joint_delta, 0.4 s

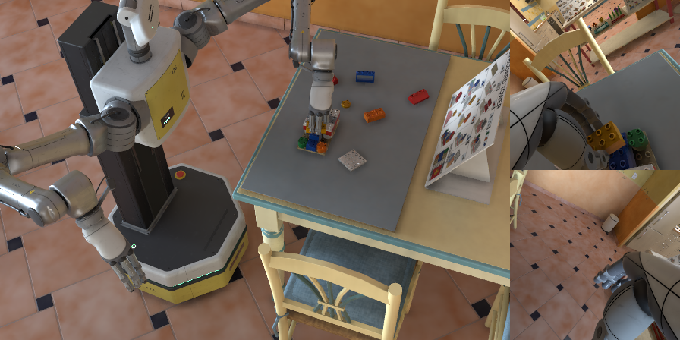R joints 82 134 -70 101 -76 70 -165, 371 -621 284, 0 0 -100, 90 -43 0, 104, tips 9 -10 133, 25 112 135, 7 113 135, -11 113 131. L joints 91 70 -81 122 103 -43 -3, 573 118 106, 0 -2 -100, -32 95 -2, 26, tips 15 -31 134, 25 -72 135, 7 -73 135, -11 -46 61. Torso joints 555. Base. Camera 1070 -1174 1608, -31 55 -78, 91 41 -7

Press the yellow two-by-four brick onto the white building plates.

R500500499500499499500500 L445572568429712384165485t502471489i498515496m499515495r500500500 B500500500
